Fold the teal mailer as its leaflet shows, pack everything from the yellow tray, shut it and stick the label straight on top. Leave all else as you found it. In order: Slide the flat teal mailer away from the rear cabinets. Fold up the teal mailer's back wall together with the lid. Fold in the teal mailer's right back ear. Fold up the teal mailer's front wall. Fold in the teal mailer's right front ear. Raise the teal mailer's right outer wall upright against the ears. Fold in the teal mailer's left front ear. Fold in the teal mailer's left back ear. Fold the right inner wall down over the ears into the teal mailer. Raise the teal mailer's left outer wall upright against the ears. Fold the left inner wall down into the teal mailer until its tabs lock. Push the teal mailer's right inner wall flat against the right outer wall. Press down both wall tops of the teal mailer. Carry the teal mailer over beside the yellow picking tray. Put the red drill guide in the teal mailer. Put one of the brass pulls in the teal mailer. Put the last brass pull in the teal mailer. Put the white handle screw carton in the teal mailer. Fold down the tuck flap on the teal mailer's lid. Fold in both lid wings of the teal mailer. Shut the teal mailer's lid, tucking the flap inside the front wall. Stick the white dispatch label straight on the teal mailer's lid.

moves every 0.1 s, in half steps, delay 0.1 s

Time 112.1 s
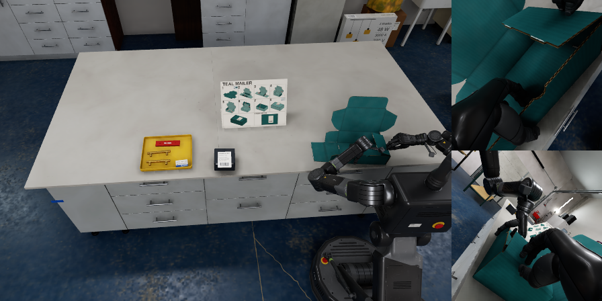C549 R737838547444581518417444495013t515533623i523563626m507559625r490542557l478541552e827815481 L692857543496599486469486406043t515486625i523429624m506426624r490459564l478461559e622834489

R492510500490504484500i501514500r500499504l500499503
R489508501488504484500t500495500i501513500m499507500r500500502l500500502
R491508501490502493500i501513500r500500502
R496510501492502504500i501511501r500500502l500500502
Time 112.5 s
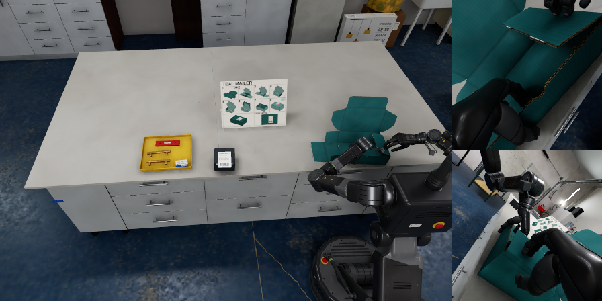C549 R737839547452586514413451500041t515518624i523572624m506575625r490541564l478539556e827812482 L692858543497599487469487406043t515486625i522430624m506426624r490459564l478461559e622834488

R499512502493502515500i501509501r500500502
R503512503493502517500l500500502
R503512503492502518500i500498500
R501510504492502520500i500494500l501500501
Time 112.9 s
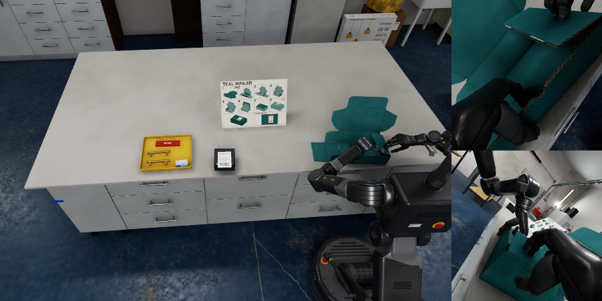C549 R737840547444582511417444502047t515518624i524583625m506577625r490541566l478539559e827815481 L692858543497599487469487406043t515486625i522430624m506426624r490459564l478461559e622835488

R499510504492500520500i500493500m501498500
R496510505492500520500m501497500
R496508507493500523500
R493504508495500528500m500497500
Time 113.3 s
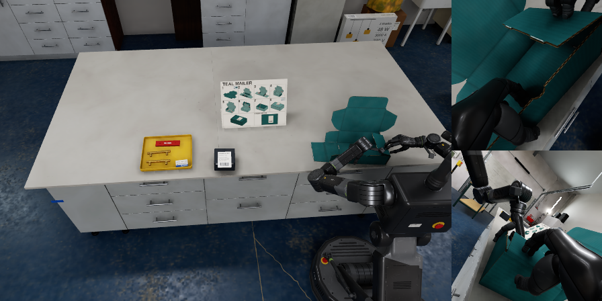C549 R737841547433574507426433505044t515518624i524576625m507577625r490541566l479539559e825820479 L692858543497599487469487406043t515486625i522430624m506426624r490459564l478461559e622835488

R493502508499500523500m500497500
hold
hold
hold
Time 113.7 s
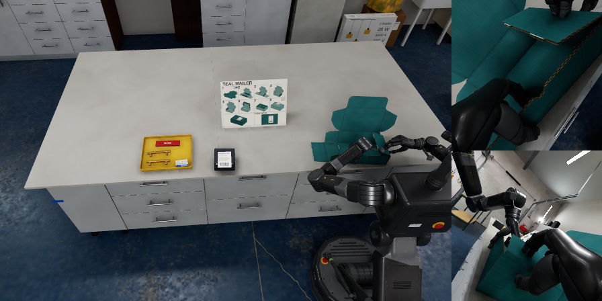C549 R736841547425565507435424505042t515518624i524575625m507574625r490541566l479539559e822825478 L692858543497599487469487406043t515486625i522430624m506426624r490459564l478461559e622835488

R502498515464532516500t500499501i500502501m499502501
R504496526430564535500t500493501i500507501m499508501
R514502529413586544500t500488500i500512500m499516500
R521506527415592543500t500484500i500516500m499522499
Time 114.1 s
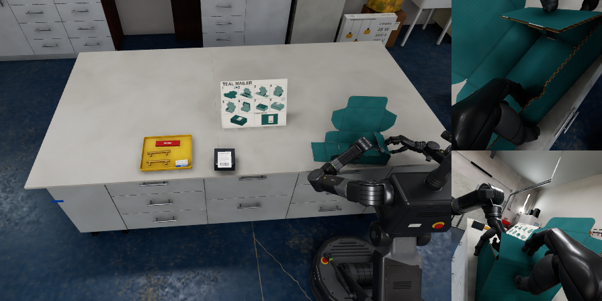C549 R737840550418556510452423542051t515514625i524580626m506580626r490541566l479539559e825826474 L692858543497599487469487406043t515486625i522430624m506426624r490459564l478461559e622835488

R521512526415590530500t500482500i500517500m499526498
R518516522414582519500t500482499i500514500m499527497
R514518521415566509500t501485497i499510499m500516498
R515524517419550506500t503489496i500507498m501501500
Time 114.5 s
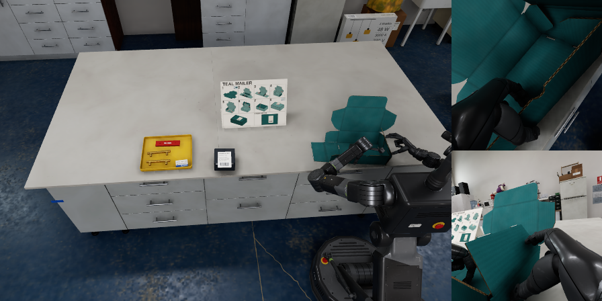C549 R740842556419552528504457590096t512492624i524601626m505612624r490541566l479539559e832822465 L692858543497599487469487406043t515486625i522430624m506426624r490459564l478461559e622835488

R514526517422540503500t504492497m501493502
R510524516430530501500t505495498
R504518520448518500500t505498500i500503499
R502514526464506501500t505501501
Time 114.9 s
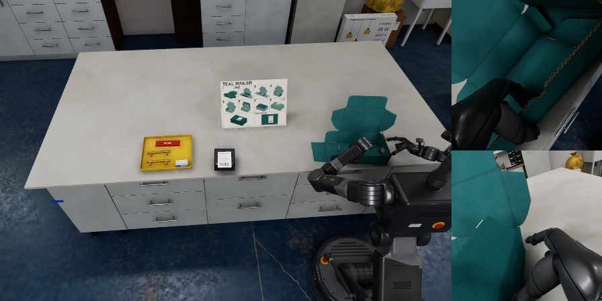C549 R743847558423561519528504596096t513483620i524602625m506607625r490541566l479539559e834806476 L692858543497599487469487406043t515486625i522430624m506426624r490459564l478461559e622835488

R501510530476500503500t505503502m500499500
R499508529484496503500t505505502
R499508529489496503500t503506502
R499508531491494501500t503507502
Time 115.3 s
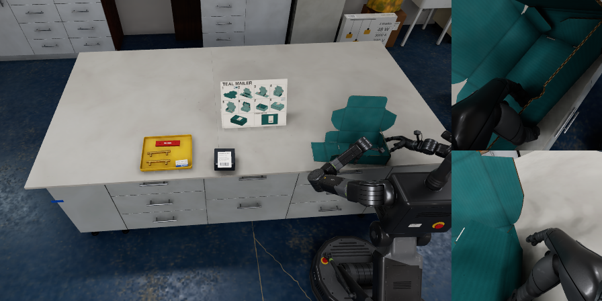C549 R744849563422562509527520594096t517484622i524605625m506606625r490541566l479539559e832801482 L692858543497599487469487406043t515486625i522430624m506426624r490459564l478461559e622835488

R499506531493494502500t502506502
R497506530496494501500
R497506530496494501500
R494506532497490501500
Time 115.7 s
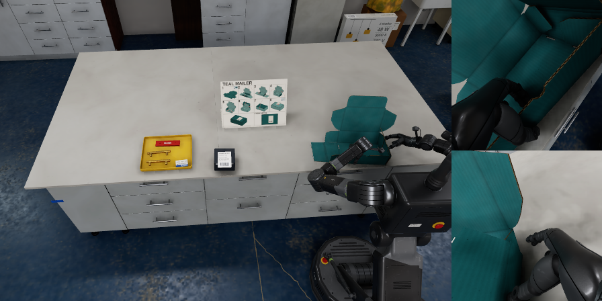C549 R744851568421561503522524595096t517489623i524605625m506606625r490541566l479539559e829799487 L692858543497599487469487406043t515486625i522430624m506426624r490459564l478461559e622835488

R494506532499488502500
R491504529501484503500t502501500
R490504524499478502500
R483504520499468502500t501501500
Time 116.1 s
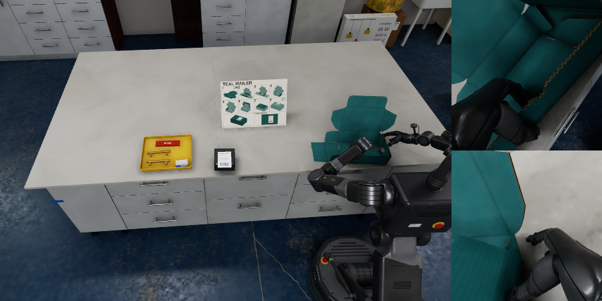C549 R743852573420560495512525596096t517489623i524605625m506606625r490541566l479539559e826798491 L692858543497599487469487406043t515486625i522430624m506426624r490459564l478461559e622835488

R477502514499458502500
R475496500503460503500t500502500
R482488484512474502500
R491484470519490500500t501502500
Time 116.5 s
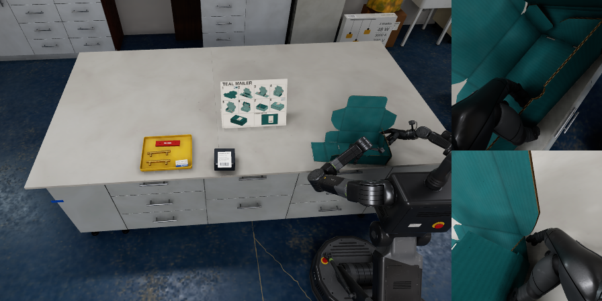C549 R739851574423558476488524596096t516490623i524605625m506606625r490541566l479539559e819804496 L692858543497599487469487406043t515486625i522430624m506427624r490459564l478461559e622835488

R495484461523498499500e537484470
R496486459521500498500
R494488458515500498500t501500500
R494492465508502500500
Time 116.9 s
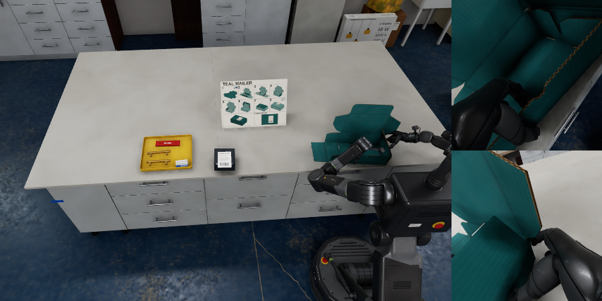C549 R739849567424562483486510598096t516492623i523606624m506606625r490541566l479539559e824803491 L692858543497599487469487406043t515486625i522430624m506427624r490459564l478461559e622834488

R495494477504504501500
R491496489502506501500t502501500i502497501
R489498496502508501500i503496502
R488498498500508500500i504495502
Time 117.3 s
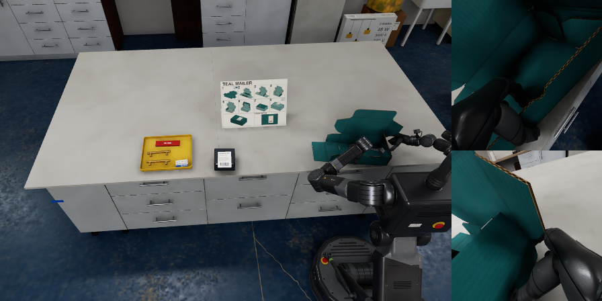C549 R739848564423563487489508599096t515492623i522609623m506606625r490541566l479539559e828800488 L692858543497599487469487406043t515487625i523431624m506427623r490459564l478461559e622835488

Ri504495502
Rt504500500
R492500500502500501500i503494502
hold
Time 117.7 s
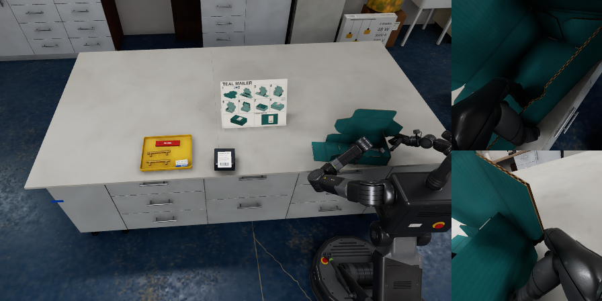C549 R738848563423562489492508599096t514492623i524608623m506606625r490541566l479539559e828799488 L692858543497599487469487406043t515487625i523431624m506427623r490459564l478461559e622835488

Ri502494502
R490498499500500500500
hold
hold
R492500500i502494502
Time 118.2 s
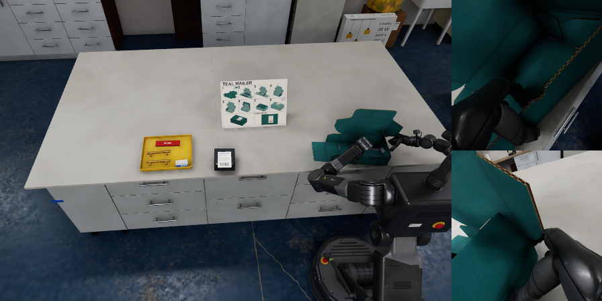C549 R738848563422562489492508599096t514492622i524607624m506606625r490541566l479539559e828799488 L692858543497599487469487406043t515487625i523431624m506427623r490459564l478461559e622835488

hold
hold
hold
L495528494492500504500
Ri501494502
hold
Ri501493502
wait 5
Ri501493502
Ri501492502
Ri501492502
Ri501491502
Ri501491502
Ri501489503
Ri501489503
Ri501488503
